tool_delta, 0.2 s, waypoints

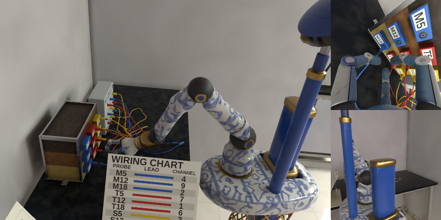R -196 876 1060, -85 52 5, -21 -43 88, 24, tips 0 -20 133, 18 10 132, -18 10 132. Base. Camera 990, 4 50 86, 100 -7 0

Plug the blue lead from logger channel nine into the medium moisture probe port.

R495502469512471503499t500501499i500500500m500500500 B500500500
